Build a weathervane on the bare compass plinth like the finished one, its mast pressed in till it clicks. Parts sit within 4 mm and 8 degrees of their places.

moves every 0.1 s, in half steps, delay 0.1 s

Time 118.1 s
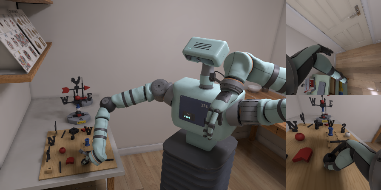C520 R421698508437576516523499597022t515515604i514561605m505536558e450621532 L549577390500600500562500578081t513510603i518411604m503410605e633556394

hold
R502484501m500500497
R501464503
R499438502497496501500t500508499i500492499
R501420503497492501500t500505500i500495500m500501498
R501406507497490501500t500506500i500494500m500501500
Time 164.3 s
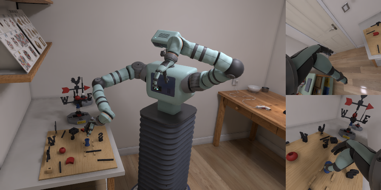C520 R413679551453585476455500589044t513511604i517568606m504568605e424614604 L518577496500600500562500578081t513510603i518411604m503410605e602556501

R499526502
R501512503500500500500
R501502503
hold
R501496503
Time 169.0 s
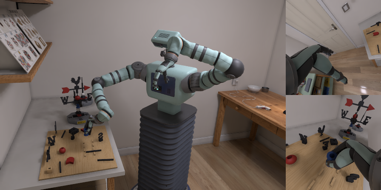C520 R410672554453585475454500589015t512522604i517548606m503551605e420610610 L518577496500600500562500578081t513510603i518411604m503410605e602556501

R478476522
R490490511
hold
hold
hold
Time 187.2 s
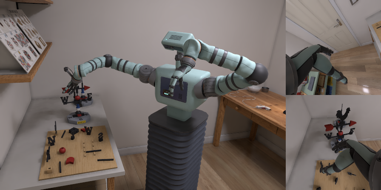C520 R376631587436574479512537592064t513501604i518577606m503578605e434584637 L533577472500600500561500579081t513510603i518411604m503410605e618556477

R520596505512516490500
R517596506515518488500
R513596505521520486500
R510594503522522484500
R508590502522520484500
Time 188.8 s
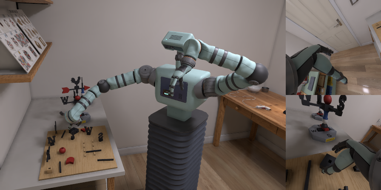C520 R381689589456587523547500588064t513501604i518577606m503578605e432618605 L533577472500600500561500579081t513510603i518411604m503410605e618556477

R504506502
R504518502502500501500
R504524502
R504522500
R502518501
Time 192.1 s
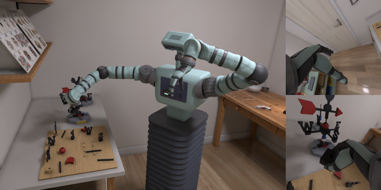C520 R379655599454587521547504588041t513513604i518567605m503567605e430592626 L533577472500600500561500579081t513510603i518411604m503410605e618556477

R496398552478502509500
R496400552475502510500
R496402552478504509500
R497404555480506508500
R499404555482506509500
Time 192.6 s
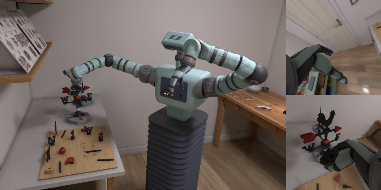C520 R377629613447585504548526583041t513513604i518567605m503567605e439577646 L533577472500600500561500579081t513510603i518411604m503410605e618556477

R502406559485506508500
R504410563488508505500
R510416570494508504500
R518424576496510503500
R526438582502512501500
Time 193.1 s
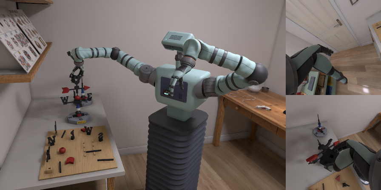C520 R378607628443582497551538577041t513513604i518567605m503567605e447570655 L533577472500600500561500579081t513510603i518411604m503410605e618556477

R535452590506512496500
R542470591510512494500
R543484587513514493500e541488530
R539494574513512493500
R529502553511508492500
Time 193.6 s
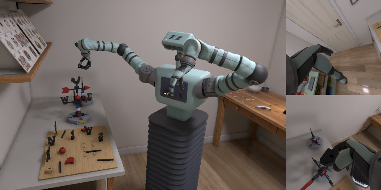C520 R387596652446584508561532572041t513513604i518567605m503567605e460564665 L533577472500600500561500579081t513510603i518411604m503410605e618556477

R518504531507506495500
R509500513
hold
hold
hold
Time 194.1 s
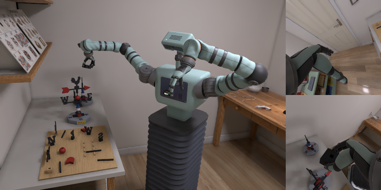C520 R391597660450585515565526571041t513513604i518567605m503567605e463563667 L533577472500600500561500579081t513510603i518411604m503410605e618556477

B499497500
B496489500
B492478500
B488466500
R492508516 B485456500
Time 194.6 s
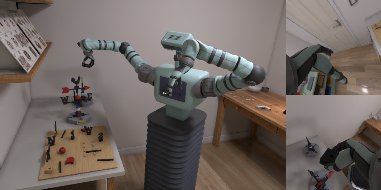C520 R389596664449585516565526571041t513513604i518567605m503567605e461563671 L531578476500600501561500579081t513510603i518411604m503410605e615556481

B482448500
B480443499
B480441499
B480441500
B480443500
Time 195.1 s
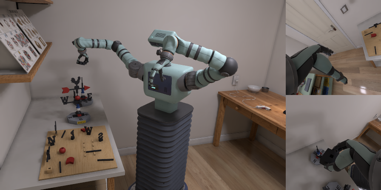C520 R368598696450585515566526571041t513513604i518567605m503567605e441563703 L510577508500600500561500579081t513510603i518411604m503410605e594556512

B482448499
B485456499
B488465500
B492476500
B496488500
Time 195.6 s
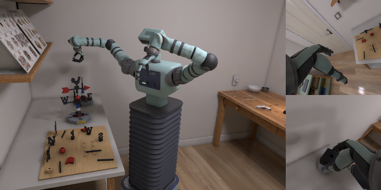C520 R356598716450585515566526571041t513513604i518567605m503567605e429563720 L497577528500600500561500579081t513510603i518411604m503410605e583557530

hold
hold
hold
hold
hold
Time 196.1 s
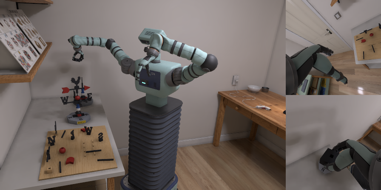C520 R356597715450585515566526571041t513513604i518567605m503567605e427563723 L497577527500600501561500579081t513510603i518411604m503410605e581556532

hold
hold
hold
hold
R506496501
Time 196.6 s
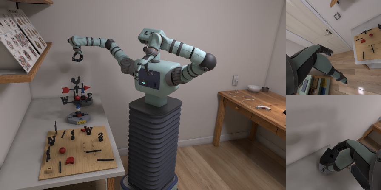C520 R355597716450585515566526571041t513513604i518567605m503567605e427563723 L497577528500600500561500579081t513510603i518411604m503410605e581556533

R509504513504502497500
R513516527506504496500
R520534537511508492500
R522552540513510488500m500492498
R520568535515510488500
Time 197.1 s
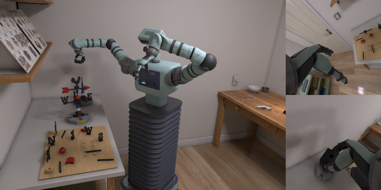C520 R359606724456586524571517569041t513513604i518567605m503567605e429563724 L497577528500600500561500579081t513510603i518411604m503410605e581556533

R516578526518510487500
R512578517516510486500
R508574511513508488500
R505562507507506495500
R504548504
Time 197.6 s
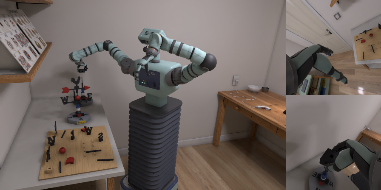C520 R361627729468586538577500564041t513513604i518567605m503567605e422566721 L496577528500600500561500579081t513510603i518411604m503410605e581556532

R505536503500500500500
R504526500
R503512499
hold
hold
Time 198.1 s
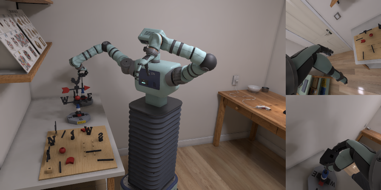C520 R362634729468586539577500564041t513513604i518567605m503567605e420568719 L497577528500600500561500579081t513510603i518411604m503410605e581556533

hold
R504510500502498496500
R504524500503496495500
R504536502
R504544502
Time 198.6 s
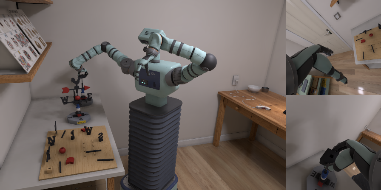C520 R362638729469587539576498565041t513513604i518567605m503567605e419568719 L497577528500600500561500579081t513510603i518411604m503410605e581556533

R503542499
R503536499
R504524500
R504512500
R502504501
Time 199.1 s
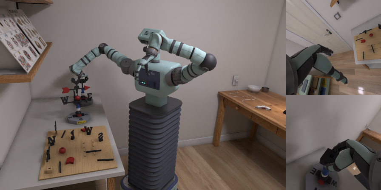C520 R362648729469587539576497565041t513513604i518567605m503567605e415571716 L496577528500600500561500579081t513510603i518411604m503410605e581556533

R502502501
hold
R503498499
hold
R504498500
hold
R504496502
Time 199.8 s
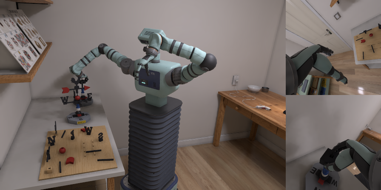C520 R362650729469587539576498565041t513513604i518567605m503567605e414572716 L496577528500600500561500579081t513510603i518411604m503410605e581556533

R502496501
R502498501
hold
R504498500
hold
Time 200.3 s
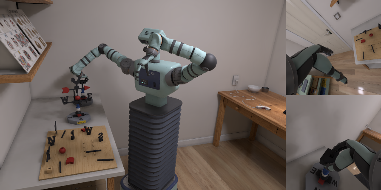C520 R362650729469587539576498565041t513513604i518566605m503567605e414572716 L496577528500600500561500579081t513510603i518411604m503410605e581556533

hold
R502516501
R502534501
R502542501499500497500
R503542499
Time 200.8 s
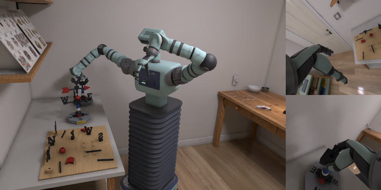C520 R362656729470587539576497565041t513513604i518566605m503567605e411575713 L497577528500600500561500579081t513510603i518411604m503410605e581556533

R504532500
R504518500
R504506500
hold
hold
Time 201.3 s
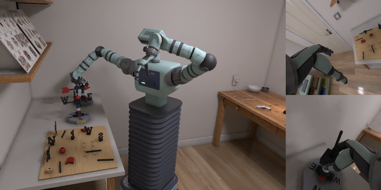C520 R362662729470587539576497565041t513513604i518566605m503566605e409577712 L496577528500600500561500579081t513510603i518411604m503410605e581556533

hold
Rt501510499i500494499m500496499
Rt501500500i500499500m500499500
Rt500499500i500501500m500501500
Rt500499500i500502500m500502500
Rt499499500i500502500m500503500
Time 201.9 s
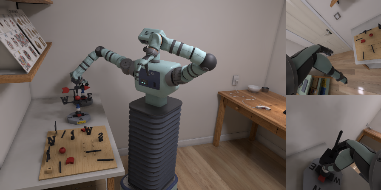C520 R362662729470587539576497565045t513510604i518568605m503568605e409577712 L497577528500600500561500579081t513510603i518411604m503410605e581556533

Rt500498500i500503500m500503500
Rt500492500i500508500m500508500
Rt500491500i500508500m500508500
Rt500493500
hold
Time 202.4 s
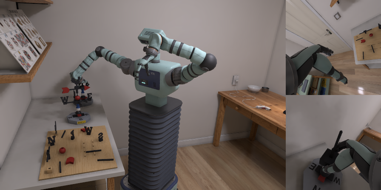C520 R362662729470587539576497565060t513503604i518576605m503576605e409577712 L497577528500600500561500579081t513510603i518411604m503410605e581556533

Rt500499500
hold
R507488495
R515474483
R521466468
R524464452
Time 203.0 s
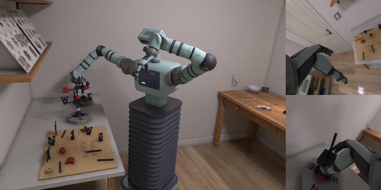C520 R364659726470587538576497565064t513501604i518577605m503577605e410576713 L496577528500600500561500579081t513510603i518411604m503410605e581556533

R507472438
R473486430
R449496423
R442498419e454534441
R441496417e456534433
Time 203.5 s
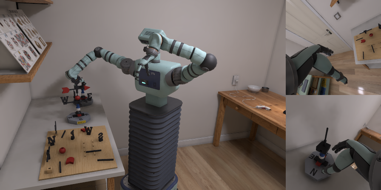C520 R356655706471588539576497565064t513501604i518577605m503577605e403580705 L496577528500600500561500579081t513510603i518411604m503410605e581556532

R442488415e459532426
R446478417501498503500e465524422
R448462417501492503500e471518425
R449454418500486500500
R452452417500478500500
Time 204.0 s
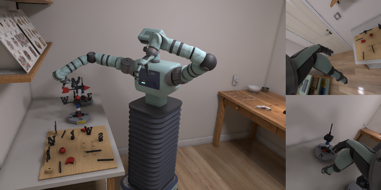C520 R340648682469588537572496569064t513501604i518577605m503577605e395586684 L497577528500600500561500579081t513510603i518411604m503410605e581556533

R456450415502474501500
R461452413502472501500
R469456410501470503500
R478462410501470503500
R488470422502474501500
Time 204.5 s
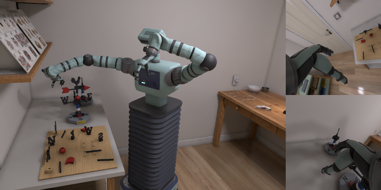C520 R329638660461587529554496584064t513501604i518577605m503577605e393587670 L496577528500600500561500579081t513510603i518411604m503410605e581556533

R498480441502480501500
R504488466499488502500
R504494488
hold
hold
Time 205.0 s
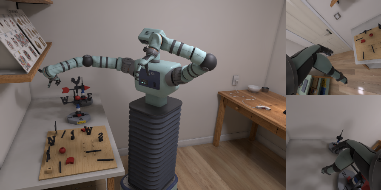C520 R328634649457587525543496590064t513501604i518577605m503577605e393587662 L497577528500600500562500579081t513510603i518411604m503410605e581556533

hold
hold
hold
B504505500
B512514500
B521524500
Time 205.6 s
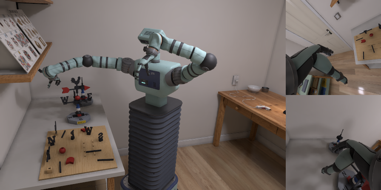C520 R328635647457587524543496590064t513501604i518577605m503577605e394587658 L497576527500600499562500579081t513510603i518411604m503410605e582556529

B528533500
B533540500
B537544500
B539547500
R501496507500500500500 B539547499
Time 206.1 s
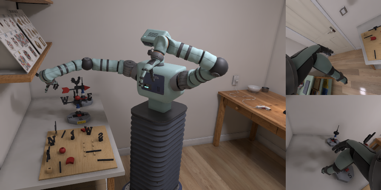C520 R334634616457587525543495590064t513501604i518577605m503577605e400587630 L503577495500600501561500579081t513510603i518411604m503410605e588556501

B538545499
B534540500
B528534500
B522526500
B514517500
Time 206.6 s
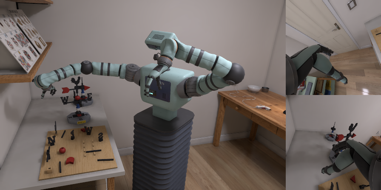C520 R340634590457587526543495590064t513501604i518577605m503577605e405587605 L509578469500600501562499579081t513510603i518411604m503410605e594556475

hold
hold
hold
hold
R504498493
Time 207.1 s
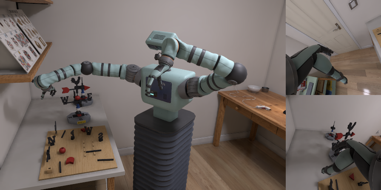C520 R340634591457587525543496590064t513501604i518577605m503577605e406587603 L509576470500600500562500579081t513510603i518411604m503410605e594556473

hold
hold
hold
hold
hold
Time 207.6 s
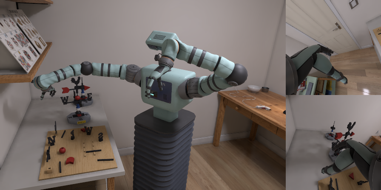C520 R340634589457587525543495590064t513501604i518577605m503577605e406587602 L509577468500600500562500579081t513510603i518411604m503410605e594556473

R509496482500494500500t500503500i500497500m500497500
R517496457500488500500t500505500i500495500m500495500
R532504436500480500500t500501500i500499500m500499500
R550514424500474500500t500507500i500496500m500498500
R562526426499472502500t500502500i500499500m500498500
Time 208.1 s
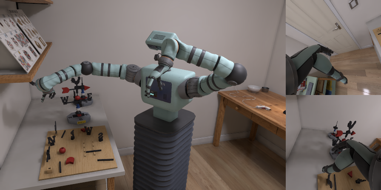C520 R345636579455587520533495594058t513504604i518574605m503574605e406587601 L509577468500600500562500579081t513510603i518411604m503410605e594556473

R567536431499474502500t500506500i500496500
R568544431498474499500t499500500i499500500m500499500
R567546431498476499500
R566542428496478498500t500499500i500501500
R563538424496478500500t500499500
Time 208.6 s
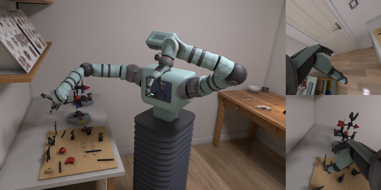C520 R362647558450586508509496600052t512507605i517572605m503572605e406588597 L509577468500600500562500579081t513510603i518411604m503410605e594556473

R562536422497482501500
R559536420498484499500
R551548425496484498500
R544562435496486500500
R534578450496490500500
